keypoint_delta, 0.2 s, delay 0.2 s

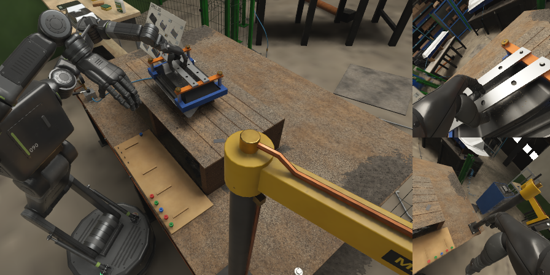R -272 451 595, -1 100 0, 94 0 -33, 96, tips 15 -12 123, 21 106 124, 4 106 125, -13 107 122, -28 104 102. L -178 702 1150, 0 100 -1, -85 0 -52, 41, tips 15 -19 124, 24 -75 126, 6 -75 125, -10 -40 62, -21 -40 57. Base. Camera 1090, -4 73 69, 100 5 0

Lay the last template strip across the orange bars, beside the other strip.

R500500500 L500491500496499498504499502t500500500i500500500m500500500r500501504l500500502 B500500500
